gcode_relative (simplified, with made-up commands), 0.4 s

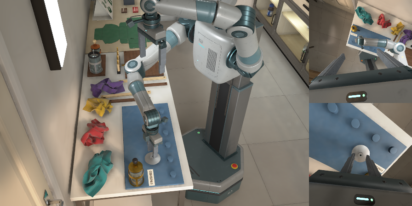R 588 140 68, 0 0 -100, 7 100 0, 44. L 584 144 647, 0 0 -100, 0 -100 0, 128. Base. Camera 1169 1035 1377, -41 -62 -67, -83 56 -1

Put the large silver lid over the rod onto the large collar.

T1 G91 G1 X-0.1 Y0.3 Z-23.0
